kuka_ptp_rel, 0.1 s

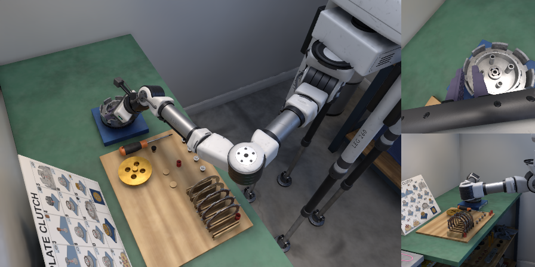R joints -24 80 94 101 130 49 -41, 802 -356 103, 50 -55 -67, -75 -66 -2, 16. Torso joints 673. Base. Camera 932 410 933, -35 -52 -78, -87 49 7

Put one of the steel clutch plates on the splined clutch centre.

GRIP(26.9)
